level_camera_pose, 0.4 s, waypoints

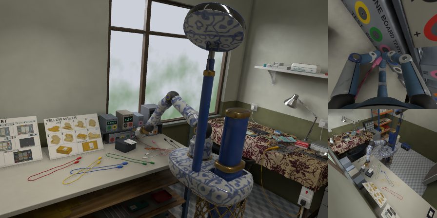R -184 774 1920, -50 59 64, 51 -40 76, 5, tips 0 -13 145, 6 3 142, -10 6 144. Base. Camera 818, 2 26 97, 100 -9 0
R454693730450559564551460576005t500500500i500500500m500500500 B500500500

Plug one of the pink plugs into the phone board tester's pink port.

R453693732449557564551460576000t499514492i501500500m512485490
